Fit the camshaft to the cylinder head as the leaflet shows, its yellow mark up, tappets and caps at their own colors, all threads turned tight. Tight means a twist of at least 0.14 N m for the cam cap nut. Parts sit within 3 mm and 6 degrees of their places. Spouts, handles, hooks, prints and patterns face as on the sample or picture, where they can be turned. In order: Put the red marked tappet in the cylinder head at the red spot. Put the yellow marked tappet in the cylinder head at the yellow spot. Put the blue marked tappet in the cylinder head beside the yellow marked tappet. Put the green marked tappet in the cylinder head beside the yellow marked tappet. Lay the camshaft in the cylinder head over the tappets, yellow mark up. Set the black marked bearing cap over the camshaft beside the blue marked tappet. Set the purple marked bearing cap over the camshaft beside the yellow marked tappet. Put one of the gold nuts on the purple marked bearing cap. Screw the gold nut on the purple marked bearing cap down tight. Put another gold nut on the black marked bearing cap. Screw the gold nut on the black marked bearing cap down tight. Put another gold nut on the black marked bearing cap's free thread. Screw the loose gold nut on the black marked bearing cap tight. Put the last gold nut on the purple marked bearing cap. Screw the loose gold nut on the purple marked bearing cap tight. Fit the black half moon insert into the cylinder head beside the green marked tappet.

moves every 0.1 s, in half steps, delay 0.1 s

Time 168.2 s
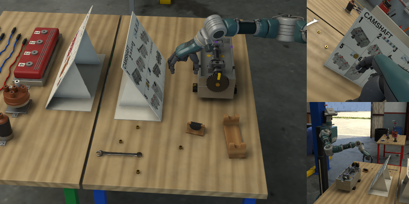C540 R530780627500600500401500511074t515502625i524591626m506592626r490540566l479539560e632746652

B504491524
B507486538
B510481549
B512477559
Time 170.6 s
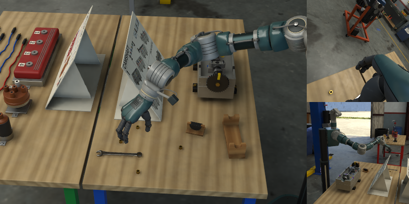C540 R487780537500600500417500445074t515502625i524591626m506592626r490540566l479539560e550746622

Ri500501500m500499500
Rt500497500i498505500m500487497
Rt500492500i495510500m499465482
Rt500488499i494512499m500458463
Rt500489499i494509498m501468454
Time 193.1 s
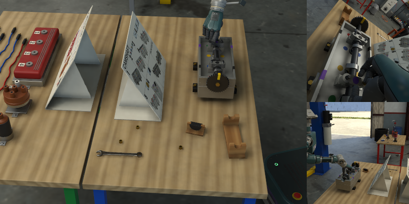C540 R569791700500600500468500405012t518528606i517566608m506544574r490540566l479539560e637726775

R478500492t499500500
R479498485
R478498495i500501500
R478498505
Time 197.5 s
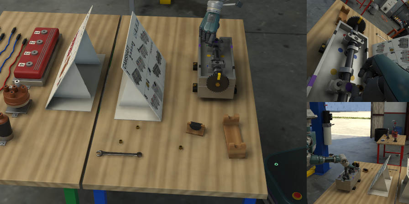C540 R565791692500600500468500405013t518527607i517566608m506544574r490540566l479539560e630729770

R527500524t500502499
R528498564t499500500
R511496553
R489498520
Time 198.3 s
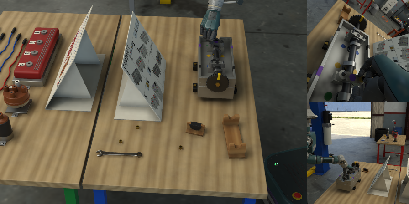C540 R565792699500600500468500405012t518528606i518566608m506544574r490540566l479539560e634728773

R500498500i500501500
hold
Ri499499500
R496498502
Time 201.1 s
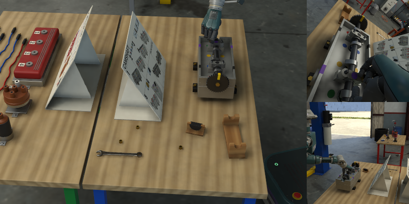C540 R566792699500600500468500405012t518528606i518565607m506544574r490540566l479539560e634727773

R477496502
R483498512
R490498518
R492498519
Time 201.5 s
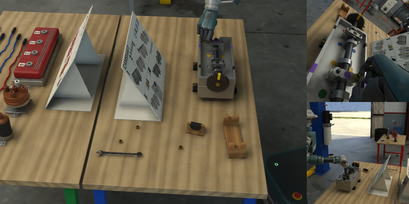C540 R562791701500600500468500405013t518528606i517567608m506544574r490540566l479539560e633728772

R489498517i500498500
R487498497
R490498471
R506498464
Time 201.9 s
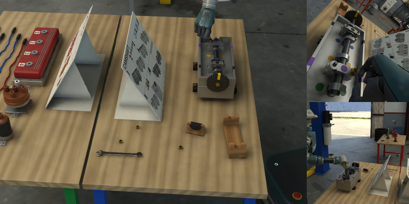C540 R559791701500600500468500405012t518528606i517566608m506544574r490540566l479539560e631729771

R527500470
R530500486
R517498495
hold
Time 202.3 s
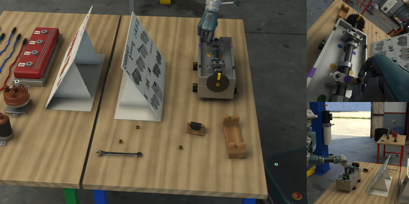C540 R563791697500600500468500405012t518528606i517566608m506544574r490540566l479539560e632729772

hold
hold
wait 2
R503498497
hold
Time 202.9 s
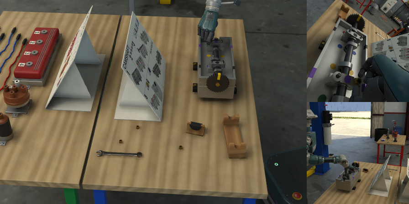C540 R563791697500600500468500405012t518528606i517566608m506544574r490540566l479539560e632729771

hold
hold
R521498494
R535498492
R536498509
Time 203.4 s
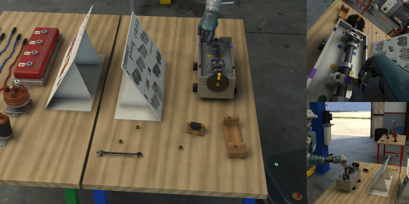C540 R565791696500600500468500405012t518528606i517566608m506544574r490540566l479539560e633728772

R527498527
R505500522
R487500507
R478500492
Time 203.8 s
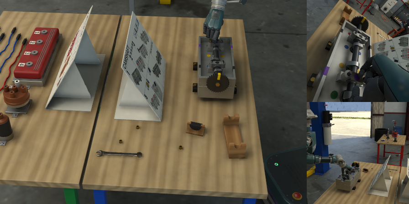C540 R568791701500600500468500405012t518528606i517566608m506544574r490540566l479539560e636727774

R482498488
R478496495i500501500
R478498505i500501500
R483498515
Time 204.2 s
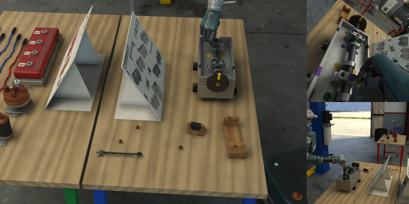C540 R564791699500600500468500405013t518528606i518567608m506544574r490540566l479539560e633729772

R492498519i500499499
R492498519
R487498510
R478498469
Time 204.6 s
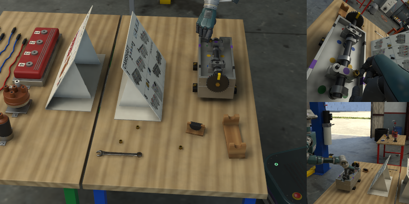C540 R561791703500600500468500405013t518528606i517567608m506544574r490540566l479539560e633729772

R478498433
R494500441
R516498477e498496499
R527496504e514484511
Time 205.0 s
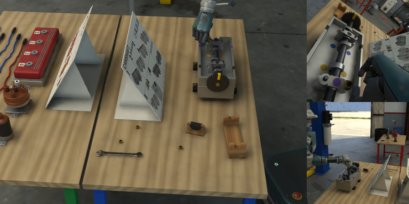C540 R558792693500600500468500405012t518528606i518566607m506544574r490540566l479539560e627731768

R527498511e514486511
R526500503e515498510
R528500492e511502506
R522500482t504501499e500498500
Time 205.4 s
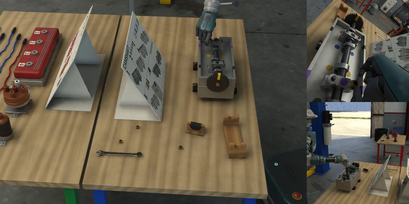C540 R562791695500600500468500405013t515527607i518566607m506544574r490540566l479539560e631729771

R515500476e497502497
R515498476t502502499
R520498485
R527500524t499501500
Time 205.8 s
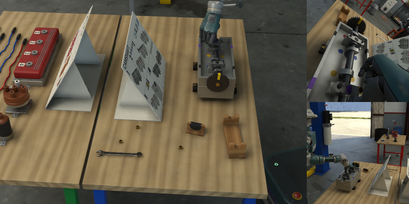C540 R566791691500600500468500405012t519528606i518566607m506544574r490540566l479539560e631729770

R526500563
R513498554
R492498519t499500500
R478498492
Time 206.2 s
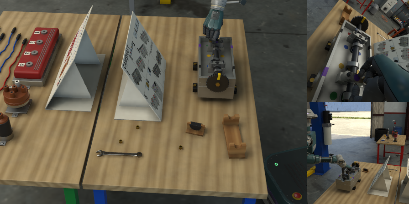C540 R569791701500600500468499405012t518528606i518566607m506544574r490540566l479539560e636726774

R477498487
R478498495
R477498507i499501501
R485500516
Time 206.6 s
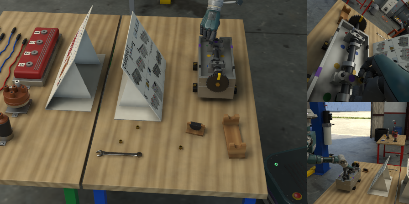C540 R564791699500600500468500405012t518528606i518567608m506544574r490540566l479539560e633728772

R492498519i500498500
R493498518
R485498509
R478498469
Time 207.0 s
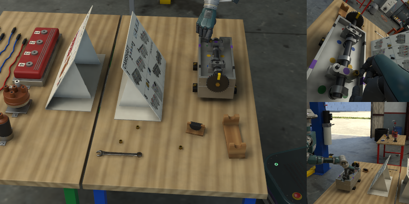C540 R561791703500600500468500405012t517528606i517566608m506544574r490540566l479539560e633728772

R476498434
R494498444
R516498477
R527498504
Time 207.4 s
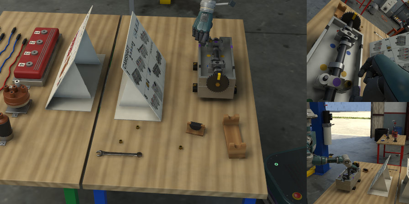C540 R558791693500600500468500405012t517528606i517566608m506544574r490540566l479539560e627731768

R525498510
R526500500
R528500492t503499501
R524500481t504500500
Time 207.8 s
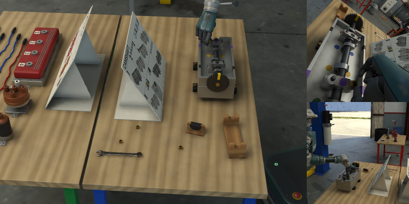C540 R562791695500600500468500405013t515527607i517566608m506544574r490540566l479539560e631730771

R515498476
R516500474t502501499
R520500485t501502499
R525500526t500501499
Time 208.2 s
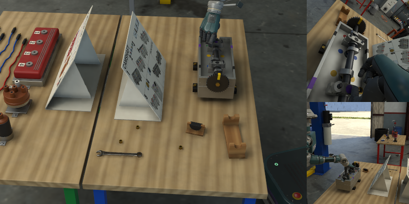C540 R566791691500600500468500405013t519527607i517566608m506544574r490540566l479539560e631730770

R526498563t499501500
R511498553t498500500
R492498519
R479500494
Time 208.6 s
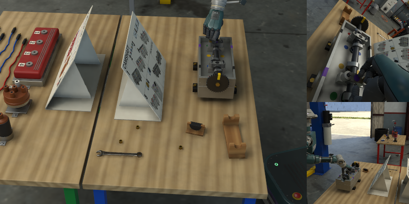C540 R569791701500600500468499405012t518528606i517566608m506544574r490540566l479539560e636727774

R477498487
R478498495i500501500
R477496507i499502501
R482498516
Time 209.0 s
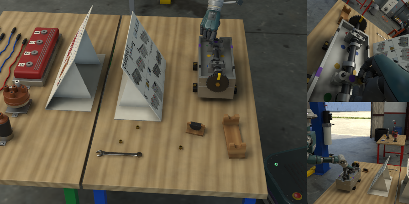C540 R564791699500600500468500405012t517528606i518567608m506544574r490540566l479539560e633729772

R489498520
R492498519i500499499
R488498511i500499499e494496498
R489498488
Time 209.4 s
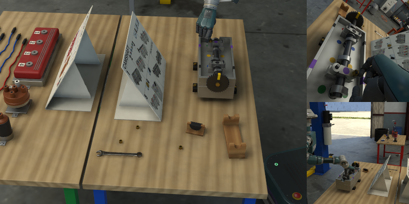C540 R561791703500600500468500405012t517528606i517567608m506544574r490540566l479539560e633728772

R494498467
R513500465
R530500476
R529498490
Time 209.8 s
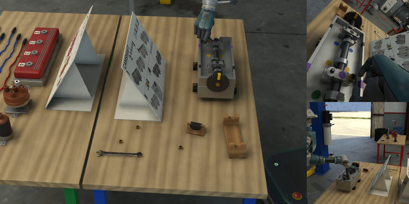C540 R561791698500600500468500405012t517528606i517566608m506544574r490540566l479539560e631729771

hold
hold
hold
R503500497
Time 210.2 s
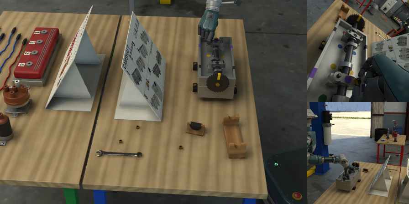C540 R563791697500600500468500405012t517528606i517566608m506544574r490540566l479539560e632728771

hold
R504498498500486500500
R503496497500458500500
R501496496500432500500
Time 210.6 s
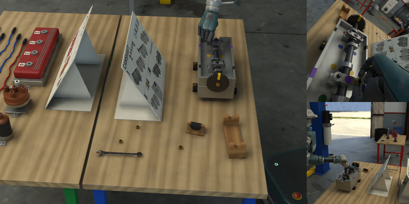C540 R563791697500600500475500403012t517528606i517566608m506544574r490540566l479539560e630730770

R501496496500416500500
R503498497500410500500e438516449
R503498497502406501500
R503498497502412501500
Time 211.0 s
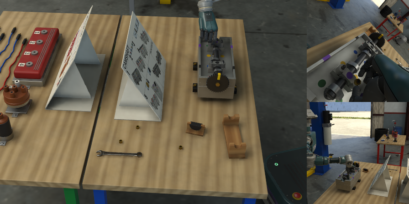C540 R563791697500600499535499406012t517528606i517566608m506544574r490540566l479539560e618733760

R504500495501420498500
R504500498501442498500
R504500498502472501500
hold
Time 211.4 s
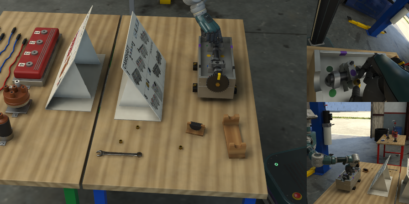C540 R564791696501600499576499434012t517528606i517566608m506544574r490540566l479539560e611735752

hold
Rt500505500i500495500
hold
R501498498
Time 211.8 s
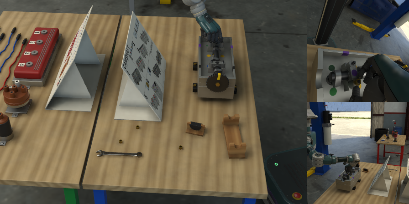C540 R564791696500600500576500435009t517530606i518564608m507544574r490540566l479539560e611735752

Ri500495500
Ri500495500
Rt500501500i500495500
Rt500503500i500500499
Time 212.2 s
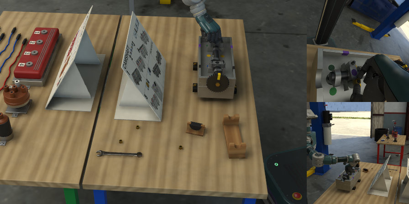C540 R564791696500600500576500435003t517533607i518559608m507544574r490540566l479539560e611735752

Rt500502500i500501500
Rt501506497i501493496m500500499r500500499l500500499
Rt502512493i503485492m500500497r500500497l500500497
Rt502517489i504481488l501500497
Rm500500497r500500497
R503500500500510500500t502518489i504481488m500500497r500500497l501501498
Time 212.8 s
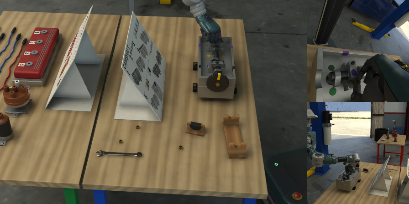C540 R564791696500600500576500435001t518535606i519558608m507544571r490540563l479539557e611735752

R503500500500526500500m500500497l500500498
R503500500500540500500m500500497r500500497l500500498
R503500500500546500500m500500497r500500497l500500498
R503500500500546500500
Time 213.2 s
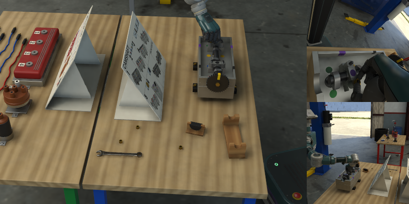C540 R563791696500600500561500421001t517535606i518558608m507544567r490540560l479540555e615735757

R503500500500542500500m500500497r500501497l500501498
R503500500500538500500e524488525
R503500500500536500500
R503500500500532500500m500501498r499501499l500501499
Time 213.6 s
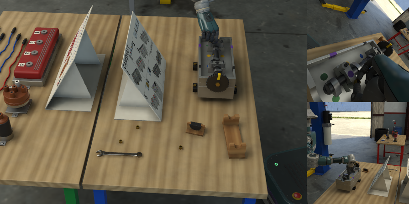C540 R563791696500600500535500406001t517535606i518558608m507544564r490541557l479541552e620733762

R503500500500530500500
R503500500500528500500
R504500498500526500500r500502499
R504500498502518501500
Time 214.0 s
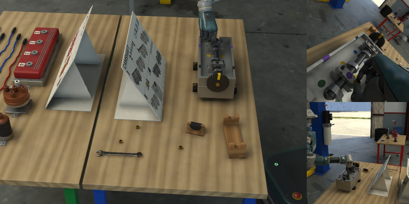C540 R563791697501600500514500401002t517535606i518558608m507545563r490542557l478542552e624732766

R504500498502510501500
hold
hold
R504500498500522500500
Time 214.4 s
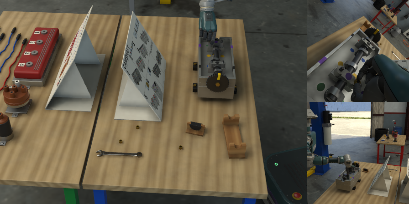C540 R563791697500600500507500400002t517535606i518558608m507545563r490543556l478542551e625732766

R503500500500546500500
R504500501499556502500
R504500501499556502500
R506502499500554500500
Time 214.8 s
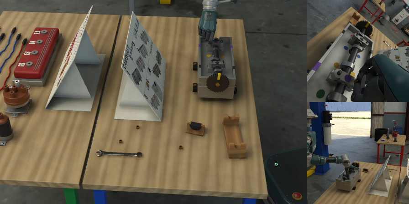C540 R563791697500600500476500403002t517535606i518558609m507545563r490543556l478542551e631729771

R504502498500550500500
R504502498500546500500
R506502499500542500500
R504502498500536500500
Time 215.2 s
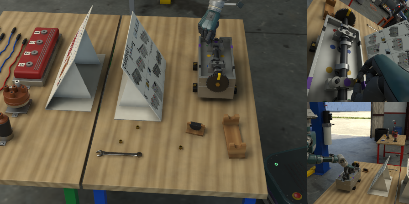C540 R563791697500600499444499417002t517535606i518558608m507545563r490543556l478542551e635727773

R504500498500534500500
R504500498501532498500
R504502498501530498500
R504502498502528501500
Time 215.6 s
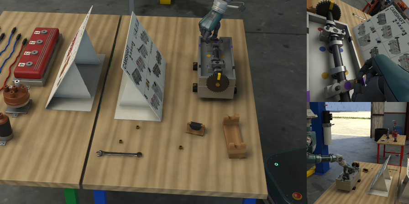C540 R563791697500600499426500433002t516534606i518558608m507545563r490543556l478542551e636727774

R504502498502524501500
R504502498500516500500
hold
hold
